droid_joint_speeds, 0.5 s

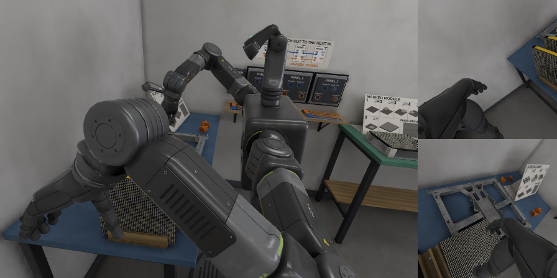R joints 131 30 -113 118 -81 86 -37, 410 -107 258, -3 32 -95, 48 -83 -29, 84, tips 15 -3 124, 23 96 126, 6 97 126, -10 40 66, -21 39 60. L joints 100 97 -60 112 -87 87 -164, 354 474 350, 0 0 -100, -100 0 0, 96, tips 15 12 123, 21 -106 124, 4 -106 125, -13 -107 122, -28 -104 102. Torso joints 254. Base. Camera 139 706 651, 8 -89 -44, -99 -13 7

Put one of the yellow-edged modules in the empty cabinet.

[-0.23, -0.14, -0.14, 0.27, -0.72, -0.31, 0.01, 0.13, 0.000, 0.000, 0.000, 0.000, 0.000, 0.000, 0.000, 0.000, 0.000, 0.000, 0.000, 0.000, 0.000, 0.000, 0.000, 0.00, 0.00, 0.00, 0.00, 0.00, 0.00, 0.00, 0.00, 0.000, 0.000, 0.000, 0.000, 0.000, 0.000, 0.000, 0.000, 0.000, 0.000, 0.000, 0.000, 0.000, 0.000, 0.000, -0.001, 0.000, 0.000, 0.000]
